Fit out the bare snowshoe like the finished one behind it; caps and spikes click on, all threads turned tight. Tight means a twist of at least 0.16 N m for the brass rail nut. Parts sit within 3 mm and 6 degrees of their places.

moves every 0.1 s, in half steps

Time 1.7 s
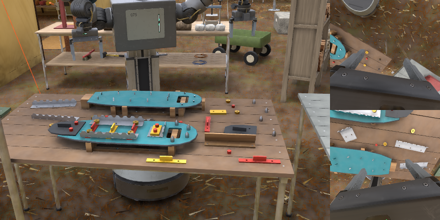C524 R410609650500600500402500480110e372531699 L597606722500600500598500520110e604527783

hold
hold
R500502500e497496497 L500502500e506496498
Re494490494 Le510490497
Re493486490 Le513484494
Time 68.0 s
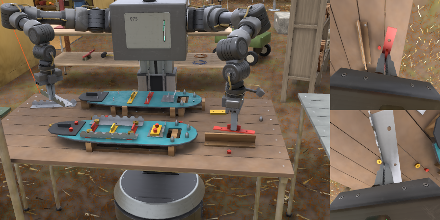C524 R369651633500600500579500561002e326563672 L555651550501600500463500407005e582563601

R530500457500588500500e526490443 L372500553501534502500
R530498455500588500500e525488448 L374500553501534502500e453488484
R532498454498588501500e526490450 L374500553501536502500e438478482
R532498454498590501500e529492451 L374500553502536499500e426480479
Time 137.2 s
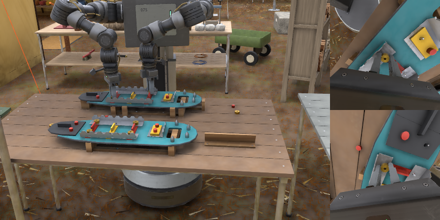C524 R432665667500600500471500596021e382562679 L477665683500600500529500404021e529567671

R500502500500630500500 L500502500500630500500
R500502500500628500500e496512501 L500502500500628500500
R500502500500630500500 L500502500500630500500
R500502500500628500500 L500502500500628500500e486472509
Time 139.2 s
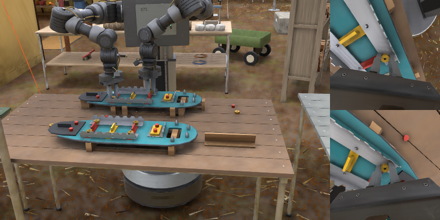C524 R432665667500600500417500445021e378571679 L477665683500600500583500555021e524557674

R500502500500556500500 L500502500500554500500
L500502500500516500500
hold
hold
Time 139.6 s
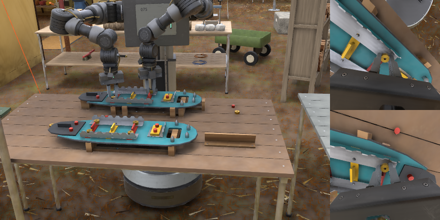C524 R432665667500600500406500467021e378572679 L477665683500600500594500533021e523556674

R500502500500500500510 L500502500500500500510
R500502500500500500506 L500502500500500500506
hold
hold
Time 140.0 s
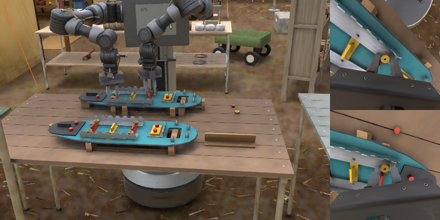C524 R431666667500600500406500467027e378572679 L477666683500600500594500533027e523556674

R502498499500496500500 L500498500500496500500
R502486499500482500500 L501484502500482500500
R500472500500464500500 L501472502500464500500
R500470500500442500500e499468503 L500470500500442500500
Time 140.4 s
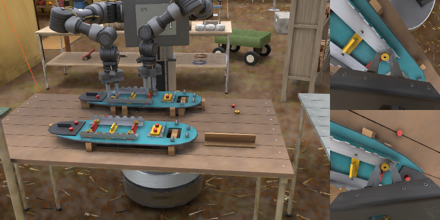C524 R432662666500600500412500452027e378570680 L477662683500600500588500548027e524555674

R501478502500422500500e501472502 L500478500500422500500
R500488500500400500500e504480501 L500488500500400500500
R500494500500384500500e504486501 L500496500500384500500
R500498500500374500500 L500498500500374500500
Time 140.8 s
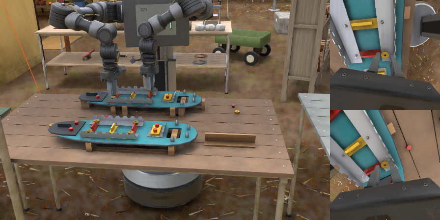C524 R432660667500600500465500406027e378566680 L477660683500600500535500594027e527556673

R500500500500374500500 L500500500500374500500
R500500500500372500500e502488499 L500500500500372500500
R500500500500372500500 L500500500500372500500
R500500500500372500500 L501500502500374500500
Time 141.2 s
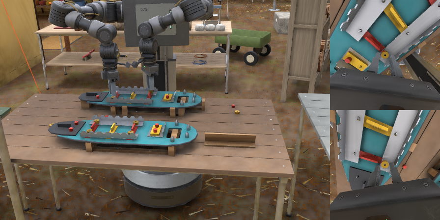C524 R432660666500600500550500414027e379564680 L477660683500600500450500586027e530562672

R501500502500374500500e508484499 L501502502500374500500
R500500500500374500500 L500500500500374500500
R500498500500374500500 L500500500500372500500e498502501
R500500500500372500500 L500500500499372498500e494492502
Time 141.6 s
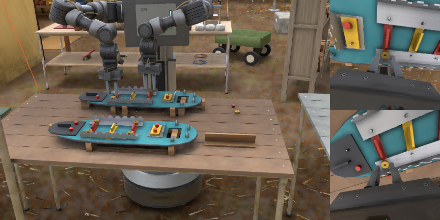C524 R432660666500600500598500483027e380561680 L477660683500600500401500517027e531566671

R500500500500374500500 L498500501499374498500
R500500500500372500500 L500500500500372500500e500498500
R502498499500372500500 L502500499500372500500
R502500499500370500500 L502498499500372500500e502502499
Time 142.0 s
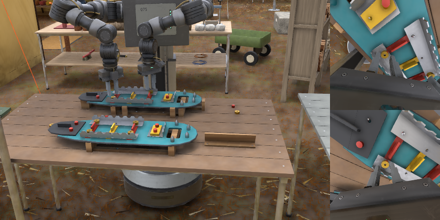C524 R432660666500600500576500565027e381559680 L477660683500600500424500435027e531565671

R501500502500372500500e506486500 L501500502500372500500e498496501
R500500500500374500500 L500500500500372500500
R498500501500374500500 L500500500500374500500e500502500
R500500500500374500500 L500502500500374500500e500498500
